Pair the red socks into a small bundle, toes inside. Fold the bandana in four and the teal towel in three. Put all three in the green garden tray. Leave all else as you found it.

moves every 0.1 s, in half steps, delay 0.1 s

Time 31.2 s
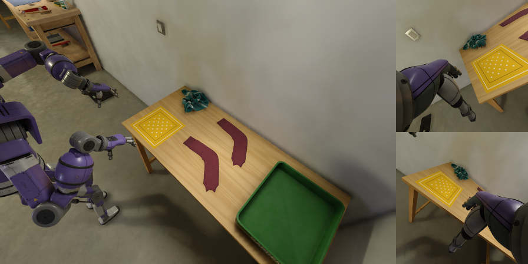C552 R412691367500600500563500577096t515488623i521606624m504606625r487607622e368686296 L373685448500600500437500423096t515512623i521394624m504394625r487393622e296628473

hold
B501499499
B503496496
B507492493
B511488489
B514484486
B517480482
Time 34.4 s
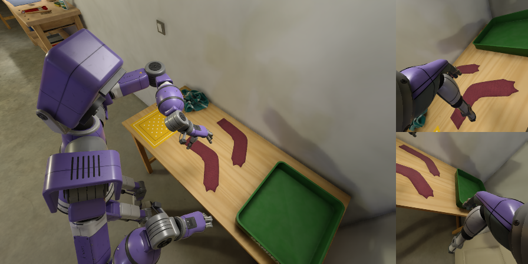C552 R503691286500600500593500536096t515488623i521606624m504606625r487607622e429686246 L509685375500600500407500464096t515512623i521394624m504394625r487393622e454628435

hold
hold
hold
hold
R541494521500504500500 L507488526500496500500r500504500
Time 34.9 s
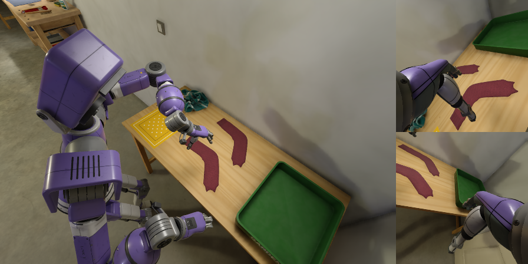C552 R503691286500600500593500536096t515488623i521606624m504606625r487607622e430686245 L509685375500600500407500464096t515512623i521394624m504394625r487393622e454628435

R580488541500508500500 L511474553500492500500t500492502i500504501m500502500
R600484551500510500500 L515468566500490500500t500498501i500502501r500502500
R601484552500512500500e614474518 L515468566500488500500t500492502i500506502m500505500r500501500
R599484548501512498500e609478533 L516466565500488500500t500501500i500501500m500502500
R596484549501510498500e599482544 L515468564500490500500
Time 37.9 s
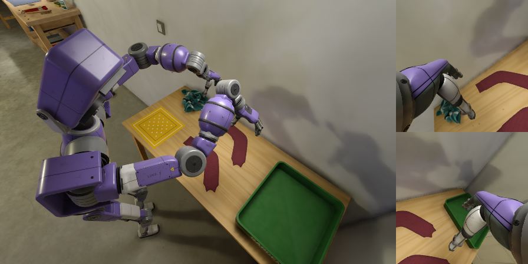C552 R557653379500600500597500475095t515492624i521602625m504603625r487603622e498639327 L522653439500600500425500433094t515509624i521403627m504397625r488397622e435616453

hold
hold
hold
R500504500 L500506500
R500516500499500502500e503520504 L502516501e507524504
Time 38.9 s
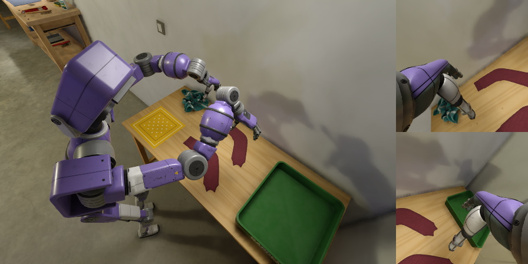C552 R557663379499600500597501474095t515492624i521602625m504603625r487603622e500649329 L523663439499600499425499433094t515509624i521403627m504397625r488397622e437628455

R500544500e521548490 L500546500500500500500e514574507
R502540501e526532480 L500542500e512566506
R500540500e527522473 L500540500e511564505
R499542497e524526476 L498542499e512564504
R499542497e518530482 L498542499e510564503
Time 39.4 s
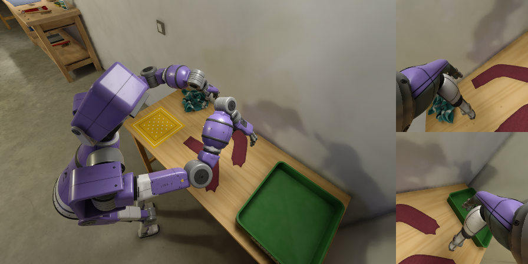C552 R557675379499600499597500474095t515492624i521602625m504603625r487603622e506662326 L522675439499600499425498433094t515509624i521403627m504397625r488397622e441648457

R500538500e514530489 L500538500e510556503
R500538500e513532489 L500540500e508556502
R500542500e512534490 L500542500e508560502
R500544500e510536489 L500542500e509560500
R500540500e509534491 L500540500e507554499
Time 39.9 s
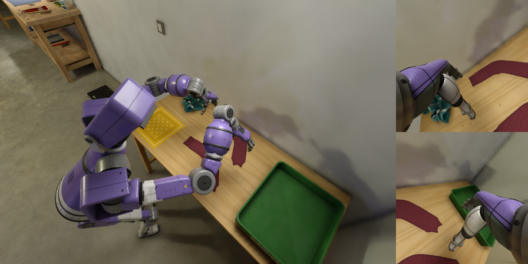C552 R557686379499600499597501474095t515492624i521602625m504603625r487603622e510670322 L522686439499600499425499433094t515509624i521403627m504397625r488397622e443664458

R500538500e508534493 L500540500e506552501
R500538500e508534493 L500540500501500498500e507552499
R500540500e508536493 L500540500e507554499
R500536500e508534493 L501538498e509552500
R500542500e508536493 L501540498e510554498
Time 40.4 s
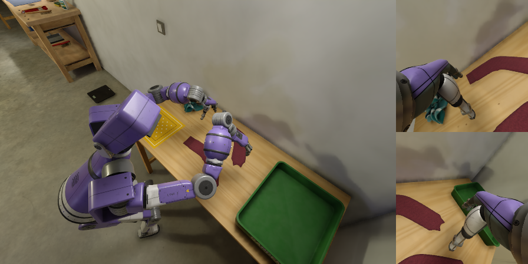C552 R557697379499600500597501474095t515492624i521602625m504603625r487603622e512679321 L522697439499600499425499433094t515509624i521403627m504397625r488397622e445678458

R500546500e508538493 L500544500e510558498
R500542500e508536493 L500542500e507556499
R500542500e508536493 L500544500e508558497
R500540500e508534493 L500542500e510558498
R500536500501500498500e510534494 L500538500e511558497
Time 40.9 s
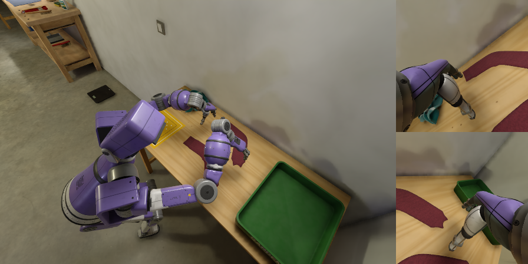C552 R557708379499600500597501474095t515492624i521602625m504603625r487603622e514689319 L522708439499600499425499433094t515509624i521403627m504397625r488397622e447693458

R500534500e510532494 L500534500e513556496
R500524500e509526496 L500526500e513550496
R500516500e506516496 L499516502e512538495
R500506500 L498506499501500498500e508524493
R500500500 Le505510494
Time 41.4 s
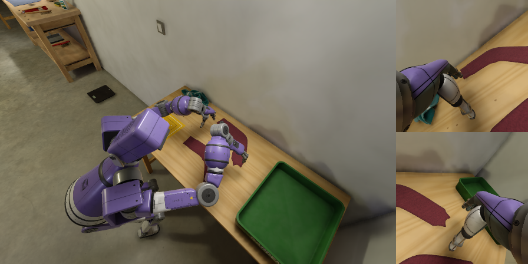C552 R557714379500600500597500474095t515492624i521602625m504603625r487603622e516696318 L522714439500600500425499433094t515509624i521403627m504397625r488397622e450706457

hold
hold
hold
R513510509e500492504 L533510524e500480504
R526518520e499486511 L566518547e510472498
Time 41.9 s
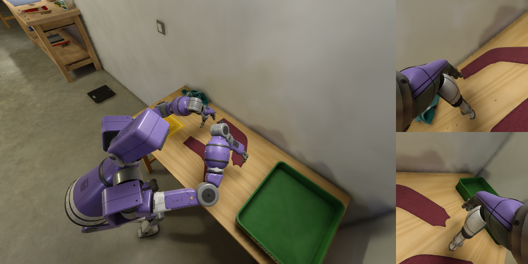C552 R557714379500600500597500474095t515492624i521602625m504603625r487603622e517696318 L523714439500600500425500433094t515509624i521403627m504397625r488397622e451708456

R535522525e496490521 L581522562
R535524525e494500524 L580524559500500500500
R533522524501498498500e494500524 L581524557
R533522524 L581522557
R535522525 L582522560
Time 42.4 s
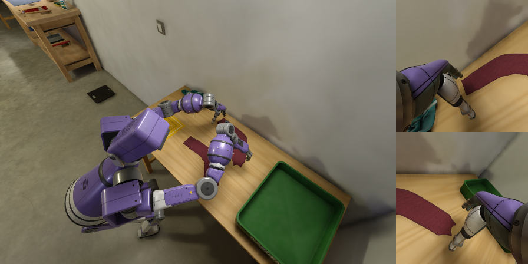C552 R566720385500600500597500475095t515492624i521602625m504603625r487603622e515694323 L543720454499600499425499433094t515509624i521403627m504397625r488397622e456703452

R531522523 L575520554
R520512513 L548514534
L519506512
R500500500 L503500504
hold
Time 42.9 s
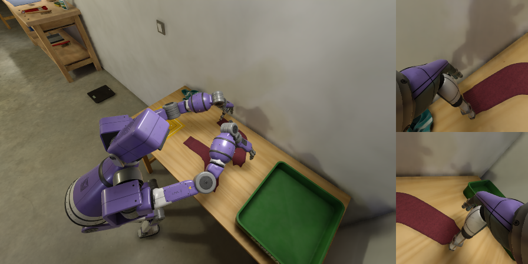C552 R571723389500600500597500475095t515492624i521602625m504603625r487603622e514693329 L555723463499600499425499433094t515508624i521403627m504397625r488397622e465698444

hold
hold
hold
R501500498
hold
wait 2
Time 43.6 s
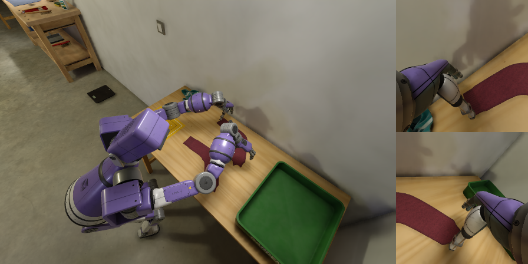C552 R571723389500600500597500475095t515492624i521602625m504603625r487603622e514693329 L555723463500600500425500433094t515508624i521403627m504397625r488397622e465698444

R499538497 L500538496
R498574495 L499574493
R498586495 L501586494
R498570495 L501568494
R499552497 L500552496
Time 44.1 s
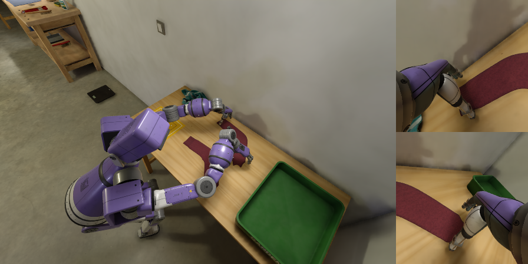C552 R571737388500600500597500475095t515492624i521602625m504603625r487603622e514701327 L555737462500600500425500433094t515508624i521403627m504397625r488397622e464705444

R499540497 L499540497
R500522500e501504498 L500522500
L500508500
Li500494498
Li500493498m500501500
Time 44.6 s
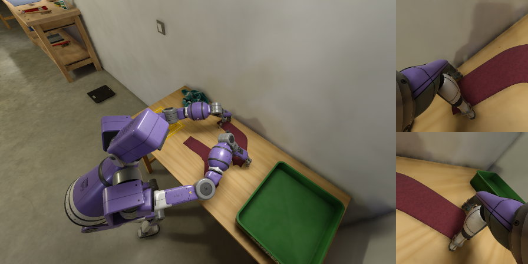C552 R571743388501600500597499475095t515492624i521602625m504603625r487603622e514704326 L555743462500600500425500433094t515508624i521403627m504397625r488397622e463709444

hold
R500506500 L500508500i500494498
R500510500t500499500 L500510500i500499500m500501501
L500510500i500501500
Rm500499501
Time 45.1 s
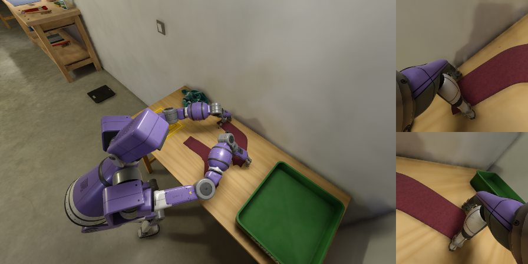C552 R571743388502600500597499475096t515491624i521602625m504603625r487603622e514705326 L555743462501600501425501433096t515509624i521397625m504397625r488397622e462709444

hold
hold
R502504501 L500506500
R502502501t500503500i500497500m500496500r500497500 L500502500498500504500t500497500i500504500m500504501r500503500
R500500500t500506500i500495500m500495500r500495500 Lt500495500i500507500m500506500r500505500
Rm500495500 Lt500495500r500505500
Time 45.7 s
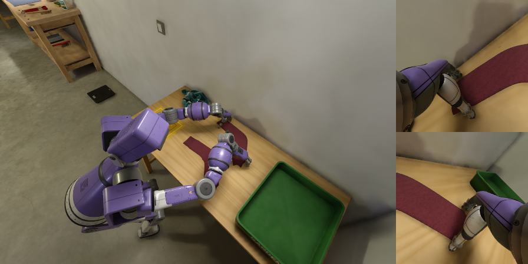C552 R571743388501600500597499475093t515492624i521600626m504602625r488601622e514705326 L555743462500600501425501433093t515507624i521400625m504398625r488399622e463709444

Rt500506500i500496499m500494500r500495500 Lt500495500i500506500r500505500
Rt500506500i500496500m500494500r500495500 Lt500495500i500506500m500506500r500505500
Rt500506500i500495500r500495500 Lt500495500i500506500m500506501r500505500
Rt500506500i500494500m500494500r500495500 Lt500495500i500506500m500507501r500505500
Rt500506500i500495500m500494500r500495500 Lt500495500i500506500m500506501r500505500
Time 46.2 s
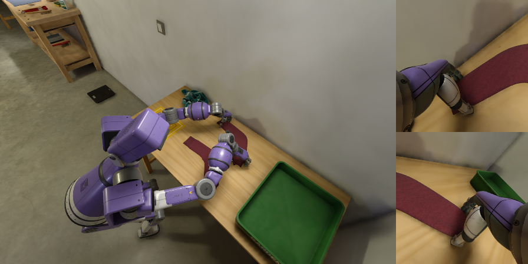C552 R571743388501600500597499475076t515502624i521593625m504595625r488593622e514704326 L555743462500600501425500433078t515499624i521410625m504403625r488407622e463709444

Rt500506500i500495500r500495500 Lt500495500i500506500r500505500
Rt500506500i500494500m500495500r500495500 Lt500495500i500506500m500505500r500505500
Rt500506500m500495500r500495500 Lt500495500i500506500m500505500r500505500
Rt500505500i500495500m500495500r500495500 Lt500495500i500505500m500505500r500505500
Rt500505500i500495500m500495500r500495500 Lt500495500i500505500m500505500r500505500
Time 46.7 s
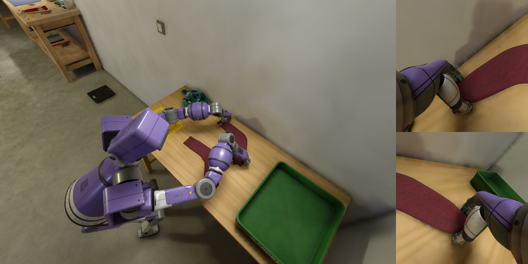C552 R571743388500600500597500475061t515509624i521584625m504587625r488586622e514704326 L555743462500600500425500433065t515493624i521418625m504408625r488414622e463709444

Rt500505500i500495500m500495500r500495500 Lt500495500i500505500m500505500r500505500
Rt500505500i500495500m500495500r500495500 Lt500495500i500505500m500505500r500505500
Rt500505500i500495500m500495500r500495500 Lt500495500m500505500r500505500
Ri500495500m500496500r500495500 Lt500495500i500505500m500505500r500505500
Rt500504500i500495500m500496500r500495500 Lm500505500r500505500
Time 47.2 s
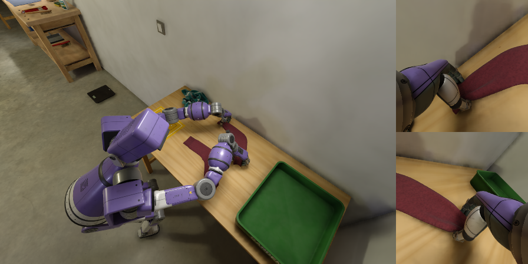C552 R571743388500600500597500475049t515514624i521578625m504579625r488578622e514704326 L555743462500600500425500433054t515488624i521422625m504415625r488422622e463709444

Rt500504500i500495500m500496500r500495500 Lt500496500i500504500m500505500r500505500
Rt500504500i500495500m500496500r500495500 Lt500496500i500505500m500505500r500505500
Rt500504500i500495500m500496500r500495500 Lt500496500m500505500r500505500
Rt500504500i500495500m500496500r500495500 Lt500496500m500505500r500505500
Rt500504500i500495500m500496500r500495500 Lt500496500i501505500m500505500r500505500
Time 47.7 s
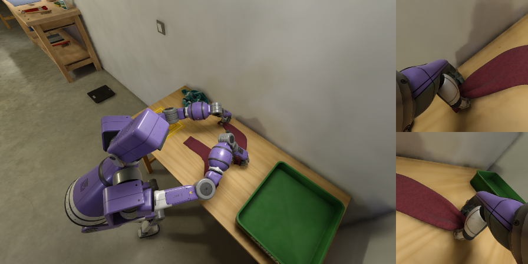C552 R571743388500600500597500475039t515518624i521571625m504573625r488571622e514704326 L555743462500600500426500433044t515483624i520426625m504422625r488429622e463709444

Rt500505500i500495500m500496500r500495500 Lt500495500m500504500r500505500
Rt500505500i500495500m500496500r500495500 Li500505500m500504500r500505500
Rt500505500i500495500m500496500r500495500 Lt500495500i500505500m500504500r500505500
Rt500505500i500495500m500496500r500495500 Lt500495500i500506500m500504500r500505500
R502504501t500506500i500495500m500496501r500495500 Lt500495500i500506500m500504500r500505500
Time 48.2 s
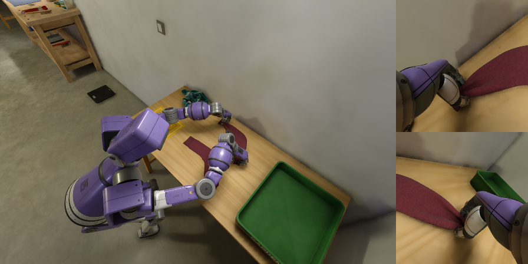C552 R571743388500600500597500475028t515522625i521564626m504567625r488563622e514704326 L555743462500600500426500433034t515478624i521430626m504429625r488437622e463709444

Rt500506500i500494500m500496501r500495500 Lt500495500i500507500m500504501r500505500
Rt500507500i500494500m500495500r500495500 Lt500495500i500507500m500504501r500505500
Rt500507500i500494500m500494500r500495500 Lt500495500i500508499m500505500r500505500
Rt500508500i500494500m500494500r500495500 Lt500495500i500509499m500506500r500505500
Rt500508499i500494500m500495500r500495500 Lt500495500i500508499m500506500r500505500
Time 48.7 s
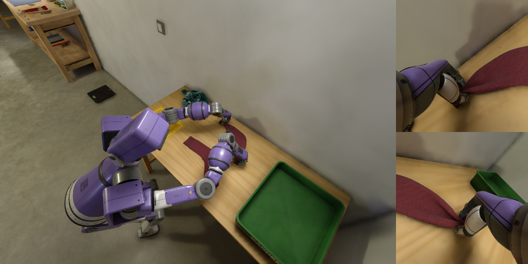C552 R570743388500600500597500475015t515527625i521556626m504560626r488555622e514704326 L555742462500600500426500433020t515471625i521438626m504435626r488445622e463709444

Rt500509499i500493499m500494499r500495500 Lt500494500i500506500m500506500r500505500
Rt500509499i500493498m500494499r500495500 Lt500494500i500506500m500506500r500505500
Rm500495500r500495500 Lt500493500i500506500m500506500r500505500
Rt500509499m500495500 Lt500492499i500507499m500506499
Rt500504499m500495500 Lt500490499i500508498m500506499
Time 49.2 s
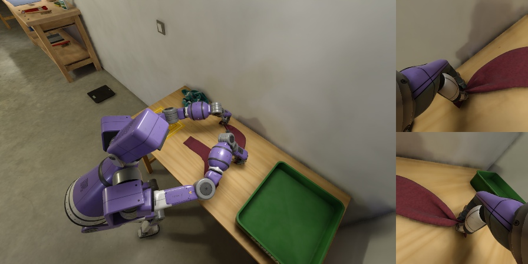C552 R570743388500600500597500475004t515533626i521550625m504553626r488548622e514704326 L555742461500600500425500433008t515468626i522446626m504444626r488452622e463709444

Rm500494499 Lm500506499
Rt501516496i499494498m500496498 Lt500494498i499503499m500506499
Rt502526491i498489495m500495496 Lt500494498m500507499
Rt503533487i498484493m500493495 Lt500487496i499506498m500503498
Lt501476493i499511496m501504497
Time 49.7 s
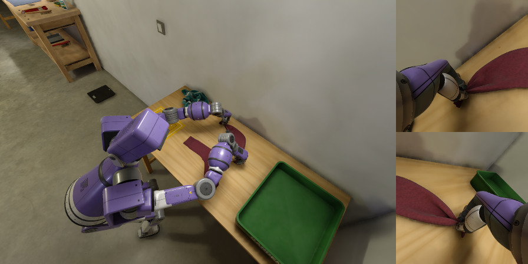C552 R570743388500600500597500475002t515534626i520551626m504552626r488547622e514704326 L555742461500600500425500433005t515468626i521448626m503449626r488453622e463709444

Rt504531487 Lt503467488i498516493m501506496
Lt503465486i497518492m501508495
hold
hold
hold
Lm501509496
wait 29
R494462490 L492464494
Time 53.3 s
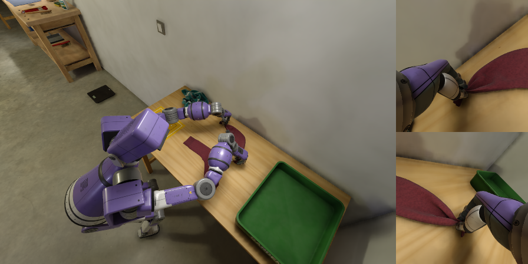C552 R570743388500600500597500475001t515535625i521550626m503551626r488547622e514704326 L555742461500600500425500433003t515465626i524448626m504448626r488453622e463709444

R484420483 L483422485
R475400478500498500500 L470400476500498500500
R470412476500496500500 L458410472500496500500
R466432474500492500500e510472463 L447432468500492500500
R460448468499490502500e509478455 L432446463500488500500
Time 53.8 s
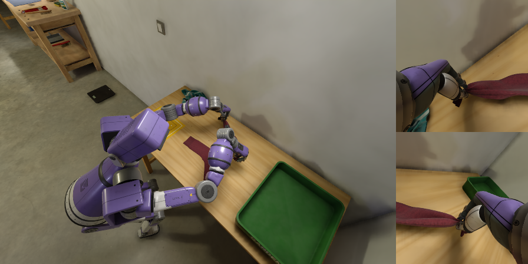C552 R566726384501600500597499477000t515536625i521551626m503551626r488547622e516698321 L550726457500600500426500432002t515465626i524448626m504447626r488453622e461704447

R453464465499486502500e507488447 L416466457499486502500e468504531
R448474465500484500500e506482440 L407476454499484502500e464504531
R447482464500482500500e503472432 L399484451499482502500e465502529
R448486465499484502500e501466437 L405484453499484502500e463480533
R466492478501490503500e500476462 L440492472498490504500e476472524
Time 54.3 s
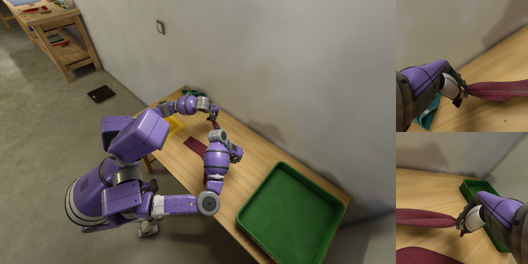C552 R554716375501600500599499489000t515536625i521551626m503551626r488547622e518693306 L528716446501600501436501423002t514465626i524448626m504447626r488453622e452705455

L478498491e490482511
hold
R502500501499500502500
hold
R500500500
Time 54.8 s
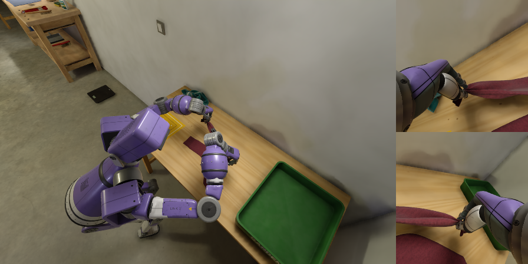C552 R550715372500600500600500494000t515536625i521551626m503551626r488547622e518689301 L521715442500600500439500421002t514465626i524448626m504447626r488453622e449701458

L499500497
hold
hold
hold
hold
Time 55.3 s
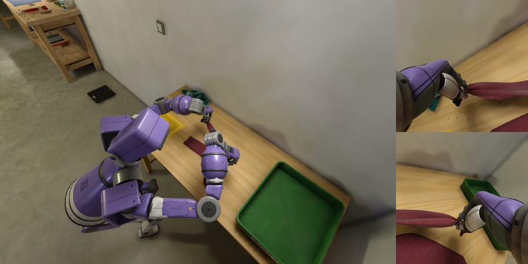C552 R550715372500600500600500494000t515536625i521551626m503551626r488547622e518689301 L520715441500600500439500421002t514465626i524448626m504447626r488453622e449701458

hold
hold
hold
hold
hold
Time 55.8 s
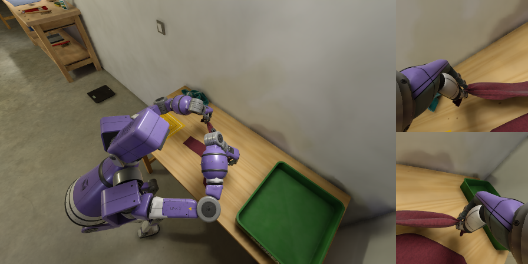C552 R550715372500600500600500494000t515536625i521551626m503551626r488547622e518689301 L521715441500600500439500421002t514465626i524448626m504447626r488453622e449701458

hold
hold
hold
hold
hold
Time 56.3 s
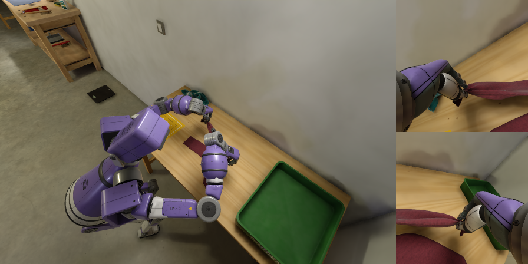C552 R550715372500600500600500494000t515536625i521551626m503551626r488547622e518689301 L521715441500600500439500421002t514465626i524448626m504447626r488453622e449701458

R478526477e497496467 L478526477e490504506
R458552456e493492436 L458552456e477510515
R446564443e490502427 L445564445e474512516
R449560447 L448560448e478510511
R452556453 L451556455e486506506
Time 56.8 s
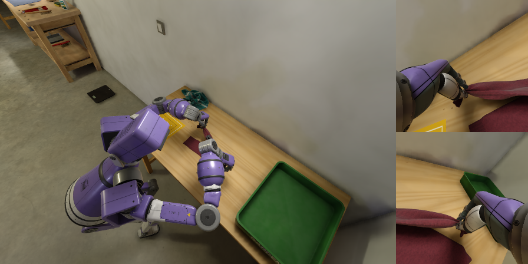C552 R543723364500600500600500494000t515536625i521551626m503551626r488547622e517689291 L514723434500600500439500421002t514465626i524448626m504447626r488453622e446703460

R456552455 L455552457e492502503
R458546458 L458546458e495506502
R464540461 L464540461e501500498
R466536465 L466536465e504496497
R469534468t503529488i498484493m502492496r500501500 L469532468t504468487i496517493m501509496r500499500e504498497
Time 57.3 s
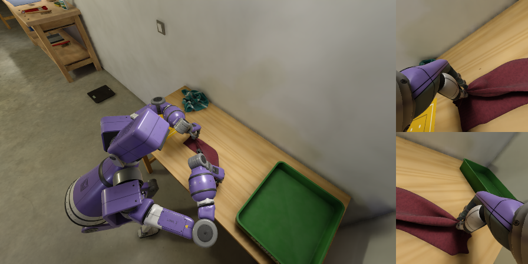C552 R532736353500600501600500494000t515536625i521551626m503551626r488547622e513695279 L502736423500600500439500421002t514465626i524448626m504447626r488453622e443705462

R482518482t501513496i500499499m501506500r498511503 L482518482t502481493i497506497m500499498r499491502
Rt499480502i500529503m500532503r498532504 Lt501508499i499484501m500484500r499476502
Rt499459500i499546501m501544501r497549501 L500500500t502526499i503472501m500473500r498465501
Rt501453499i498543499m501544498r499543497 Lt502531499i501467498m501469499r500468499
Rt500468497i498529496m501525497r502526496 Li500477497m500479499r501482498
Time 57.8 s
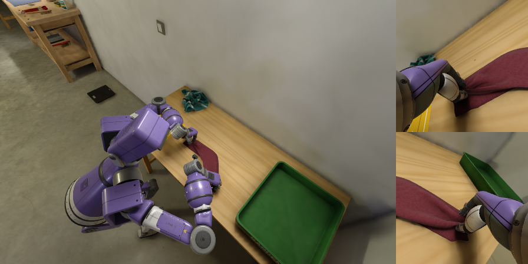C552 R527741348500600500600500494056t515513627i523584629m503585628r485584626e512697275 L498741418500600500439500421034t515477625i521429628m504428626r486426624e443705461

Ri498512497r503511497 L500500500t500510499i500490498m500490499r501492498
Rt500496499 Lt500502500m500498500r501498499
hold
Lt500499500
hold
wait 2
